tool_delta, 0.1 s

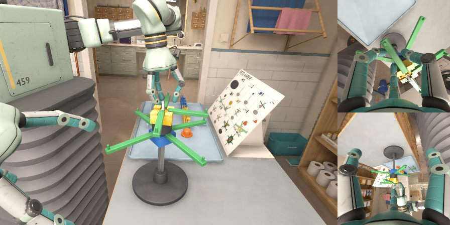R -158 204 209, 30 81 50, -53 -29 80, 142, tips 0 -82 147, 71 41 146, -71 41 146. L -2 208 532, 19 98 -2, 97 -19 -12, 39, tips 0 27 147, 24 -13 147, -24 -14 147. Base. Camera 471, 2 43 90, 100 -5 0

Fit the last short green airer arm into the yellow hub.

R500500500t500499500i500499500m500500500 L500500494500500500499t500501501i500500500m501500500 B500500500
